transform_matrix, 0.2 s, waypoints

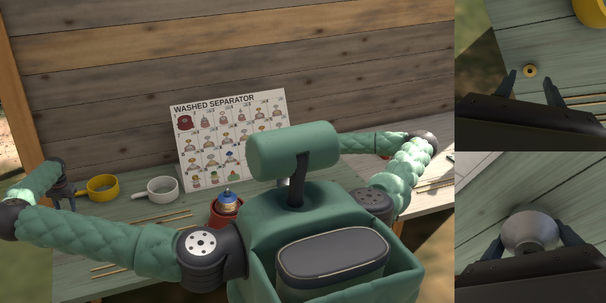R 724 -336 31, 1 0 -100, -30 -95 0, 94. L 850 630 62, 1 0 -100, -38 -92 0, 56. Base. Camera -657 407 1199, 80 -26 -54, -32 -95 -2
right matrix: 0.953 -0.302 0.005 0.724 -0.302 -0.953 0.003 -0.336 0.004 -0.005 -1.000 0.031; gripper: 0.094
left matrix: 0.924 -0.383 0.006 0.850 -0.383 -0.924 0.002 0.630 0.004 -0.004 -1.000 0.062; gripper: 0.056
base: 0.000 0.000 0.000

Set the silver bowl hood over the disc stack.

right matrix: 0.953 -0.302 0.005 0.725 -0.302 -0.953 0.003 -0.336 0.004 -0.005 -1.000 0.039; gripper: 0.085
left matrix: 0.924 -0.383 0.005 0.850 -0.383 -0.924 0.003 0.631 0.003 -0.005 -1.000 0.062
